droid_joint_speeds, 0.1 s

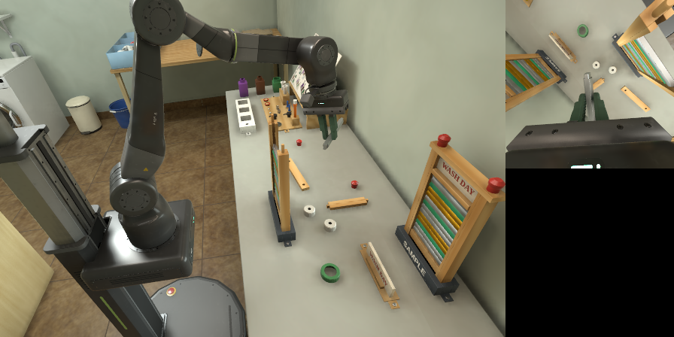R joints -15 31 74 -9 68 -35, 615 46 360, 17 -11 -98, -78 59 -20, 14. Torso joints 532. Base. Camera 360 -632 814, 3 79 -62, 99 -11 -9

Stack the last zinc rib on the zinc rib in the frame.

[-0.06, -0.60, 0.25, 0.25, 0.13, -1.00, 1.00, 0.000, 0.000, 0.000, 0.00]
